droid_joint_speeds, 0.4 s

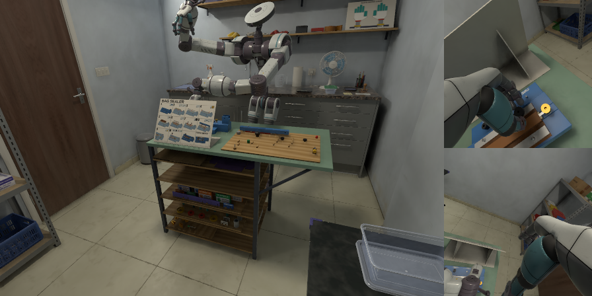R joints 113 47 -57 104 -104 106 -131, 650 -222 1495, 0 0 -100, 100 0 0, 119, tips 21 -14 152, 30 130 154, 6 130 155. L joints 75 8 -80 85 32 -91 88, 701 -173 915, -10 -3 -99, -96 -25 11, 25, tips 21 -35 153, 34 -81 155, 9 -81 155. Torso joints 545. Base. Camera 1834 1044 1395, -70 -58 -41, -63 78 -4

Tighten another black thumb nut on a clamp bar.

[0.00, 0.01, 0.00, 0.00, 0.00, 0.00, -0.01, 0.00, 0.000, 0.000, 0.000, 0.000, 0.000, 0.000, 0.000, 0.000, 0.000, 0.00, -0.01, 0.00, -0.01, -0.01, -0.02, 0.02, 0.79, 0.000, 0.000, 0.000, 0.000, 0.000, 0.000, 0.000, 0.000, 0.000, 0.000, 0.000, 0.000, 0.000]
